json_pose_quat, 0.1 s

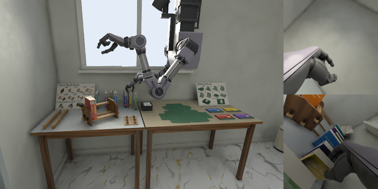R 426 -527 969, 6 -27 -96, 99 13 3, 36, tips 15 22 124, 23 72 125, 5 72 126, -11 40 66, -27 38 60. L 578 316 1442, 78 11 -62, -63 11 -77, 12, tips 15 -27 124, 22 -65 125, 5 -43 74, -11 -40 66, -27 -38 59. Base. Camera 404 1221 1438, -7 -96 -28, -100 6 2
{"right": {"position": [0.426, -0.527, 0.969], "rotation": [0.113, 0.653, 0.745, -0.080], "gripper": 0.036, "thumb": [0.015, 0.022, 0.124], "index": [0.023, 0.072, 0.125], "middle": [0.005, 0.072, 0.126], "ring": [-0.011, 0.040, 0.066], "little": [-0.027, 0.038, 0.060]}, "left": {"position": [0.578, 0.316, 1.442], "rotation": [0.358, -0.617, 0.654, -0.251], "gripper": 0.012, "thumb": [0.015, -0.027, 0.124], "index": [0.022, -0.065, 0.125], "middle": [0.005, -0.043, 0.074], "ring": [-0.011, -0.040, 0.066], "little": [-0.027, -0.038, 0.059]}, "base": [0.000, 0.000, 0.000]}

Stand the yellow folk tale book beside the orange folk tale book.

{"right": {"position": [0.426, -0.527, 0.964], "rotation": [0.114, 0.653, 0.745, -0.081], "thumb": [0.015, 0.021, 0.124], "middle": [0.005, 0.073, 0.126], "ring": [-0.012, 0.040, 0.065]}, "left": {"position": [0.578, 0.315, 1.442], "gripper": 0.013, "index": [0.022, -0.065, 0.126], "middle": [0.005, -0.043, 0.073], "ring": [-0.011, -0.040, 0.065], "little": [-0.027, -0.037, 0.059]}}
